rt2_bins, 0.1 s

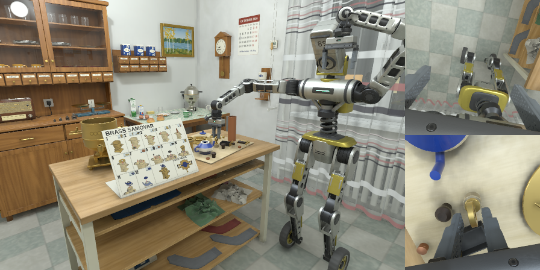R 448 -506 85, 0 0 -100, 21 -98 0, 26. L 307 148 528, 0 0 -100, 0 -100 0, 110. Base. Camera 1463 654 524, -59 -76 -27, -79 61 -1

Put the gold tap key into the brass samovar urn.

0 128 128 126 128 128 128 194 128 128 128 128 128 128 0 128 128 128
